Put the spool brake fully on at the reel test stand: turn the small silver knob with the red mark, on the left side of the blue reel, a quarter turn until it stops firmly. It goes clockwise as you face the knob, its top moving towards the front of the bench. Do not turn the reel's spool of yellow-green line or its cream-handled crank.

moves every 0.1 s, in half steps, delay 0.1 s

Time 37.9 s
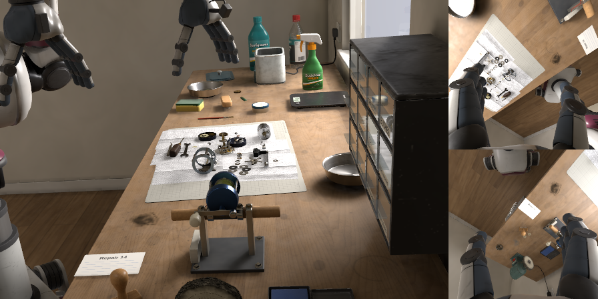C520 R414548486500600500576500565126t500425645i523574647m500574647r477574647e335487479 L482556552500600500424500435126t500576645i523426647m500426647r477426647e405486540

hold
Li500498499r500498499
Li500490495r500490495
Li500486493r500486493
Li500480489r500480489
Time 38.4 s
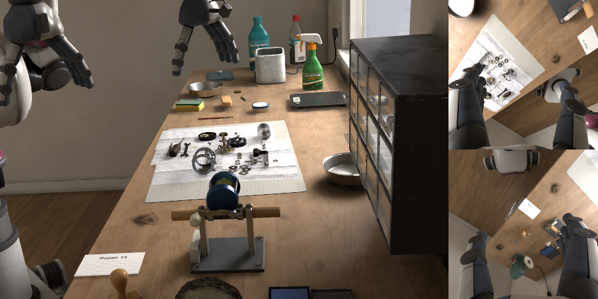C520 R414548486500600500576500565126t500425645i523574647m500574647r477574647e335487479 L482556552500600500424500435126t500576645i523424646m500426647r477424646e405486540

Li500484491r500484491
Li500487491r500487491
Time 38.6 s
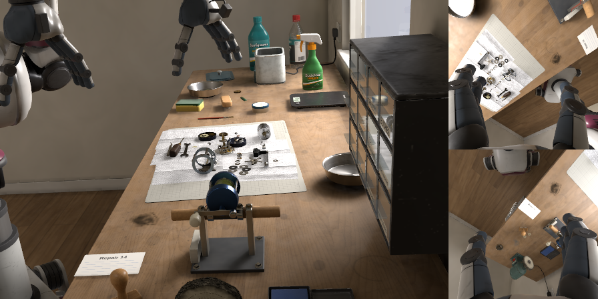C520 R414548486500600500576500565126t500425645i523574647m500574647r477574647e335487479 L482556552500600500424500435126t500576645i523413640m500426647r477413640e405486540

Li500491492r500491492
hold
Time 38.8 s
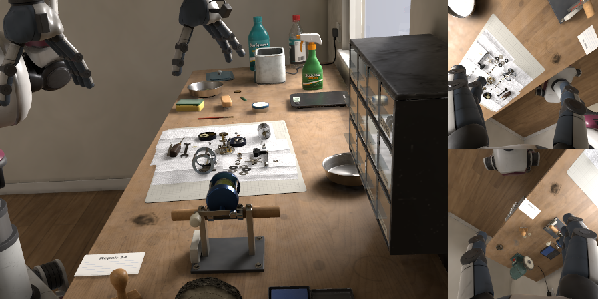C520 R414548486500600500576500565126t500425645i523574647m500574647r477574647e335487479 L482556552500600500424500435126t500576645i523403634m500426647r477403634e405486540

Lt500499500m500501500
L501506494494500499500t500491500m500509500
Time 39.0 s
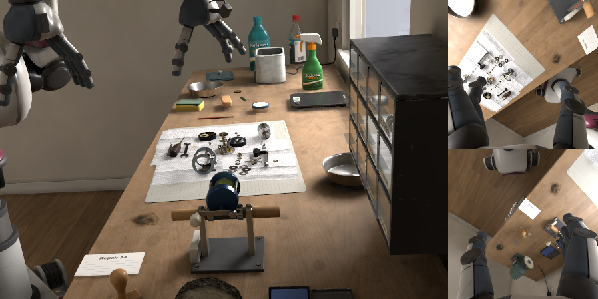C520 R414548486500600500576500565126t500425645i523574647m500574647r477574647e335487479 L482556552500600500424500435126t500576645i523400631m500426647r477400631e405486540

L504516485486500500500t500488500m500512500
L505528477475500503500t500489500m500511500
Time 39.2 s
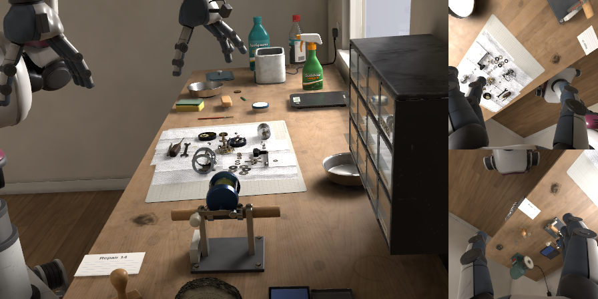C520 R414548486500600500576500565126t500425645i523574647m500574647r477574647e335487479 L482557552500600499424500435126t500574645i523398629m500429647r477398629e405486540

L508538470468500503500t500491499m500511499
L510542466462498502500t500492500m500511500
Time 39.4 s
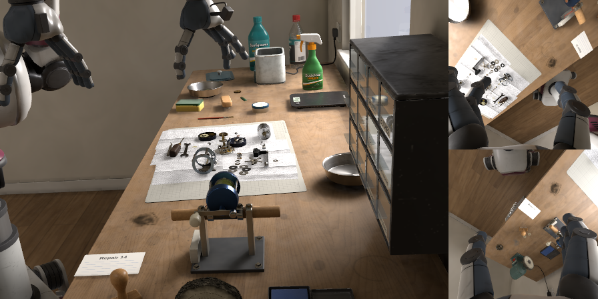C520 R414548486500600500576500565126t500425645i523574647m500574647r477574647e335487479 L483559549499600491424493436110t500565645i523398629m500437647r477398629e407485543

L509542464460498502500t500493500m500511500
L509542464460498502500t500494500m500512500e538494547
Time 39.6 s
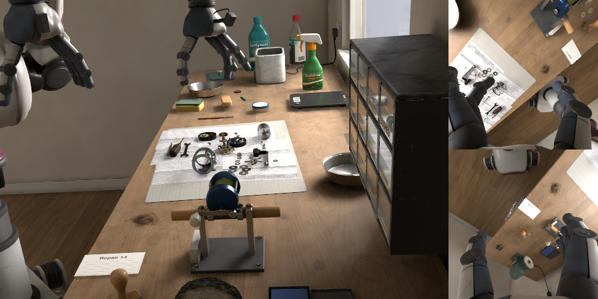C520 R414548486500600500576500565126t500425645i523574647m500574647r477574647e335487479 L484564545498597477424484437100t500561645i523398629m500444647r477398629e410483547

L507544465462500502500t500493499m500512496e542506529
L509546464462500502500t500493499m500512492e547510525
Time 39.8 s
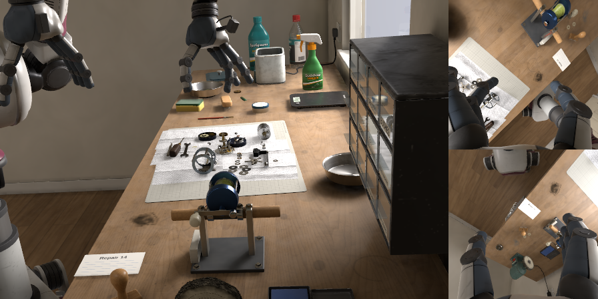C520 R414548486500600500576500565126t500425645i523574647m500574647r477574647e335487479 L485568541498593463424474440090t500557646i523398629m500450647r477398629e414483552

L510546466462498502500t500492500m500513486e552510539
L509546467462498502500t500491499m500512487e557512553
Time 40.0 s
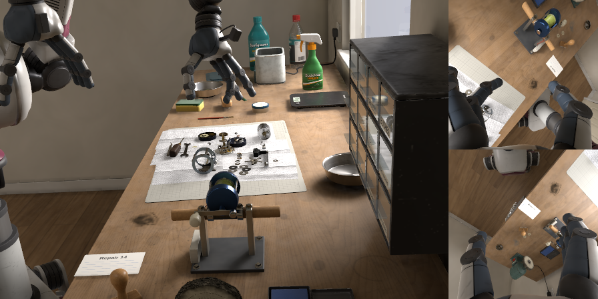C520 R414548486500600500576500565126t500425645i523574647m500574647r477574647e335487479 L486573537497587451425466444077t500554645i523398629m500459643r477398629e419484555

L509546467461498500500t500491496m500511491e563518558
L509544464460498502500t500490492m500510496e567526560
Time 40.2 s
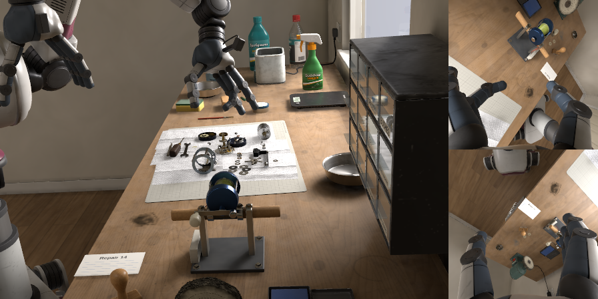C520 R414548486500600500576500565126t500425645i523574647m500574647r477574647e335487479 L487578533496580440425458449065t500550645i523398629m500467634r477398629e425485560

L509546464461500503500t500491489m500506499
L509546464462500502500t500487487m500505500
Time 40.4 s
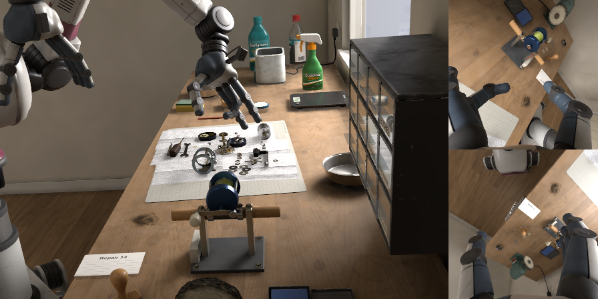C520 R414548486500600500576500565126t500425645i523574647m500574647r477574647e335487479 L488582529496570429426450455053t500543642i523398629m500473631r477398629e432488566

L511546463462498502500t500489490
L508544463462498502500t500491494
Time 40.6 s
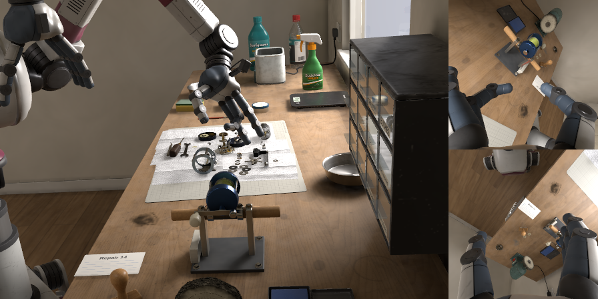C520 R414548486500600500576500565126t500425645i523574647m500574647r477574647e335487479 L489587525495559420426443463043t500536635i523398629m500476630r477398629e440492572

L507544461462500502500t500494498
L507544458462500502500t500495500
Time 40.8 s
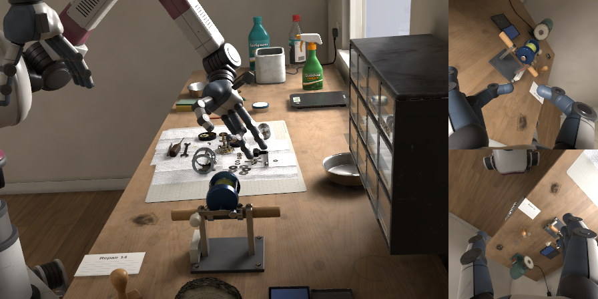C520 R414548486500600500576500565126t500425645i523574647m500574647r477574647e335487479 L489592521495548412427438471035t500530629i523398629m500477631r477398629e447499578

L507544458461498503500t500496501i500500501r500500501
L506540459462498502500
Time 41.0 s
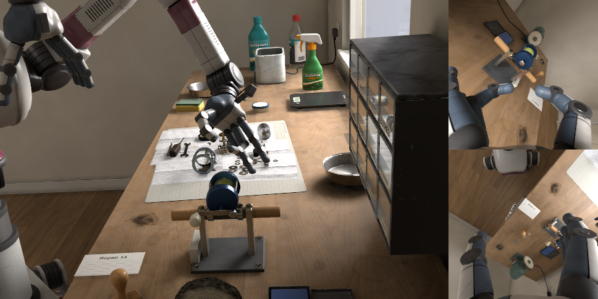C520 R414548486500600500576500565126t500425645i523574647m500574647r477574647e335487479 L490596516494535407428434480032t500527628i523398629m500478631r477398629e454507582

L507536461465498503500
L505530465471498501500
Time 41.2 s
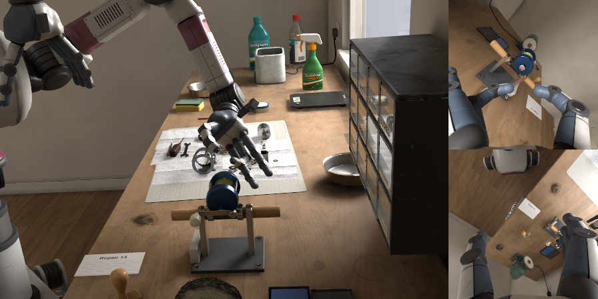C520 R414548486500600500576500565126t500425645i523574647m500574647r477574647e334487479 L491600511495522403429431489030t500525629i523397628m500478631r477397628e460517586

L502524472476500500500
L502514482484500502500
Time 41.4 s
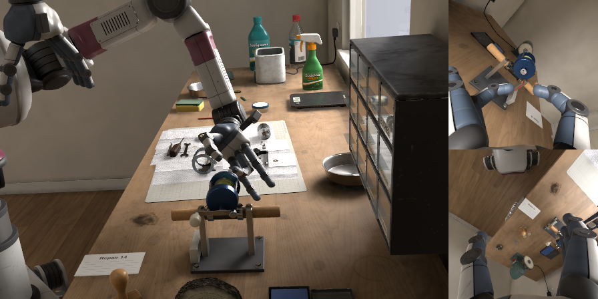C520 R414548486500600500576500565126t500425645i523574647m500574647r477574647e335487479 L492603507495511401429430496029t500525629i523397629m500478631r477397629e464526587

hold
L499502498
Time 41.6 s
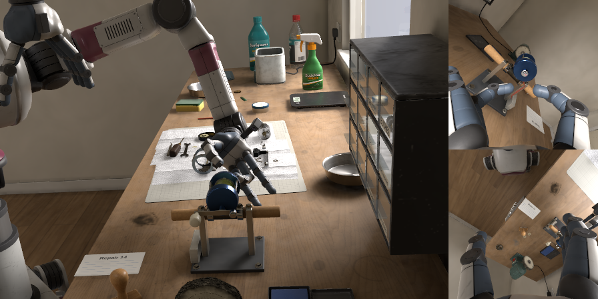C520 R414548486500600500576500565126t500425645i523574647m500574647r477574647e335487479 L492605505495504400429429501029t500524629i523398629m500478631r477398629e466532586

hold
hold
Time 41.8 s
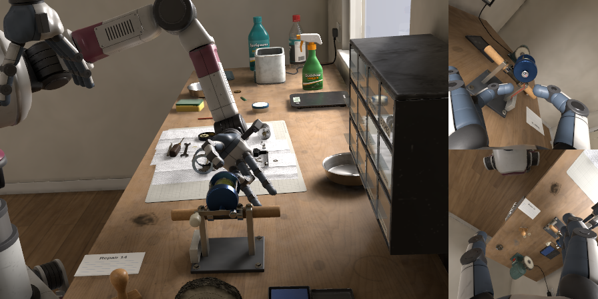C520 R414548486500600500576500565126t500425645i523574647m500574647r477574647e335487479 L492605505495504400429429501029t500524629i523398629m500478631r477398629e466532586

L499500481t500501500
L495500462t500499499m500504499
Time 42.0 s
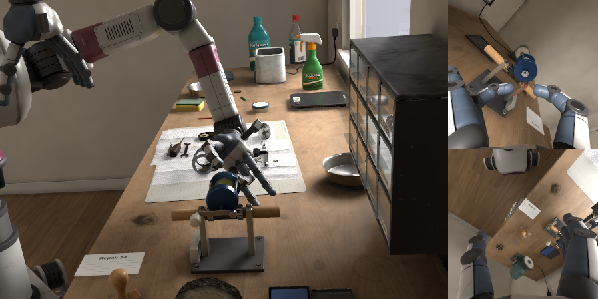C520 R414548486500600500576500565126t500425645i523574647m500574647r477574647e335487479 L492605505495504400429429501029t500524629i523398629m500478631r477398629e466532586

L494502450t500498500m500501500
L495502452500498500500t500498499m500504499
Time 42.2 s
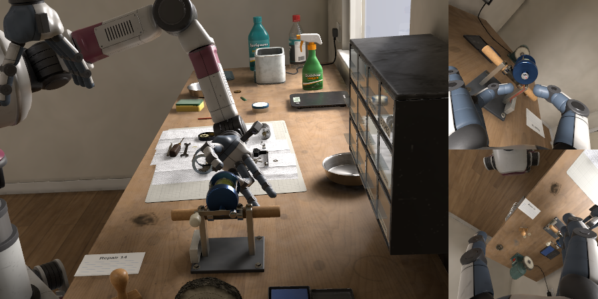C520 R414548486500600500576500565126t500425645i523574647m500574647r477574647e335487479 L491605501495504400429429501029t500525629i523398629m500478630r477398629e466532584

L496500459t500498500m500500501
L498500470t500498499m500504499
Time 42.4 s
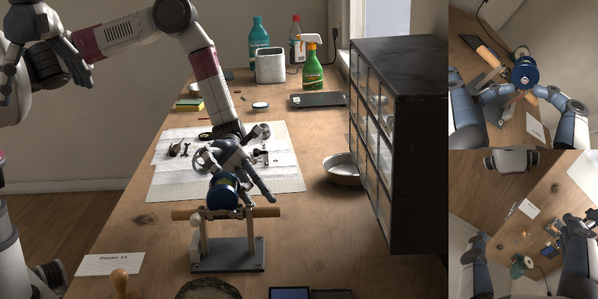C520 R414548486500600500576500565126t500425645i523574647m500574647r477574647e335487479 L491605496495504400429429501026t500523629i523398629m500480630r477398629e466533581

L498500480t500498500m500500501
L500500486t500498499m500504498
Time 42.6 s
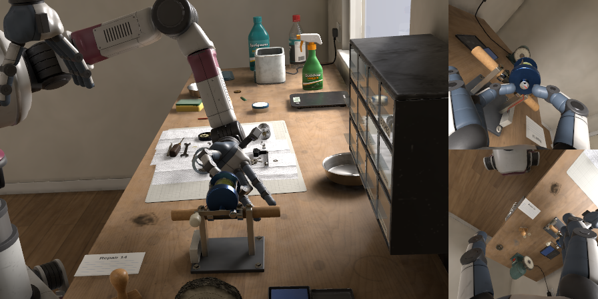C520 R414548486500600500576500565126t500425645i523574647m500574647r477574647e335487479 L490605492496504400429429500024t500523629i523398629m500481630r477398629e467534579

L500500493t500498501m500503501
Lt500496500m500505500
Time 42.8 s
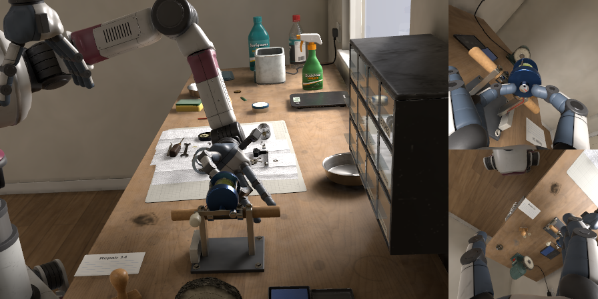C520 R414548486500600500576500565126t500425645i523574647m500574647r477574647e335487479 L490605491496504400429429500022t500522628i523398629m500482630r477398629e467534578

Lt500496501m500504501
Lt500496500m500505500
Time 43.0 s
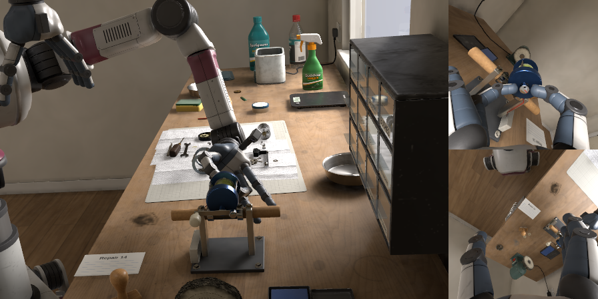C520 R414548486500600500576500565126t500425645i523574647m500574647r477574647e335487479 L490605491496504400429429500018t500520629i523398629m500484630r477398629e467534578

Lt500496500m500505500
Lt500500499m500502499
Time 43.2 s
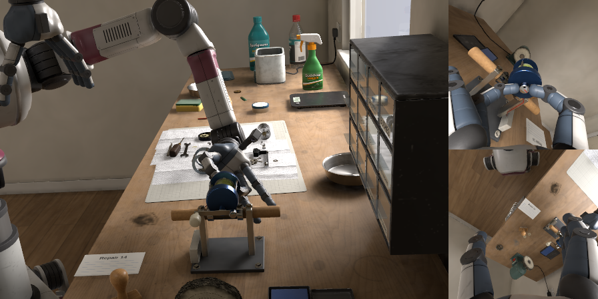C520 R414548486500600500576500565126t500425645i523574647m500574647r477574647e335487479 L490605491496504400429429500013t500518629i523398629m500487631r477398629e467534578

Lt500495497i500502502m500510494r500502502
Lt500490494i500505504m500517489r500505504
L499500498t500488492i500508506m500520486r500508506
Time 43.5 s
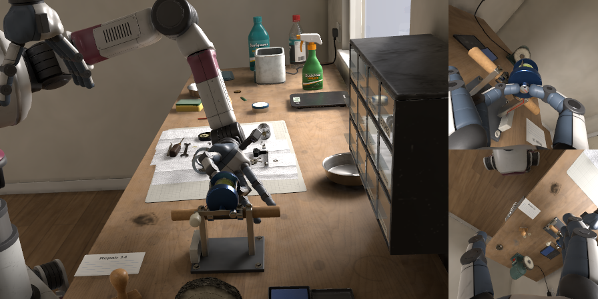C520 R414548486500600500576500565126t500425645i523574647m500574647r477574647e335487479 L490605490496504400429429500012t500517628i523398630m500488630r477398630e467534578

Lt500488493i500507506m500518487r500507506
L500500500499500496500t500487493i500506505m500520487r500506505
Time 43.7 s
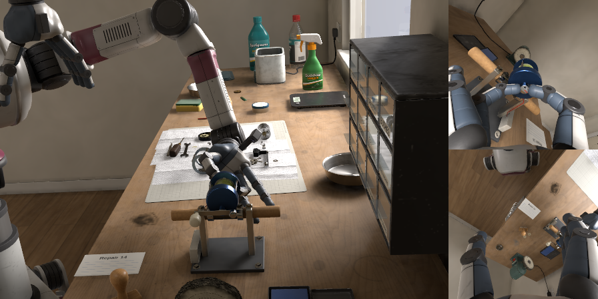C520 R414548486500600500576500565126t500425645i523574647m500574647r477574647e335487479 L490605490496504400429429500010t500517628i523404634m500489630r477404634e467534578

L500500500499500478500i500507505r500507505
L500500500498500460500
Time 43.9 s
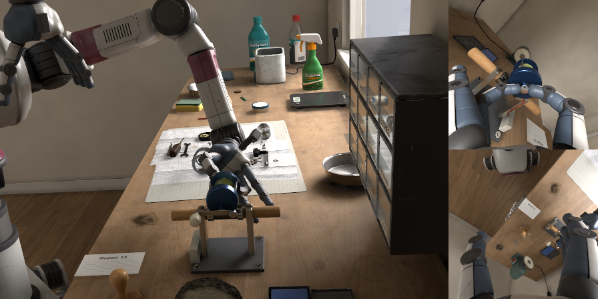C520 R414548486500600500576500565126t500425645i523574647m500574647r477574647e335487479 L490605490496503400427431501010t500517628i523406637m500489630r477406637e467534578

L500500500496500439500
L500500500495500423500i500504502r500504502e502506499
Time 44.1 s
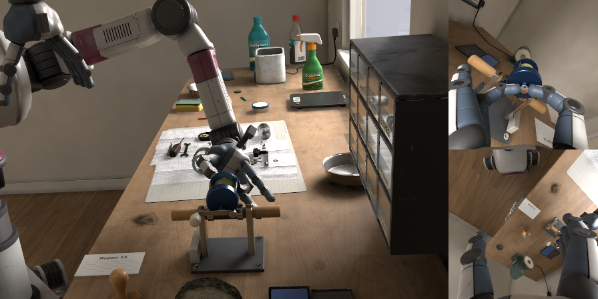C520 R414548486500600500576500565126t500425645i523574647m500574647r477574647e335487479 L490605490497503400416445501010t500516628i523411640m500489630r477411640e467534578

L500500500492500413500i500505503r500505503
L500500500493500407500
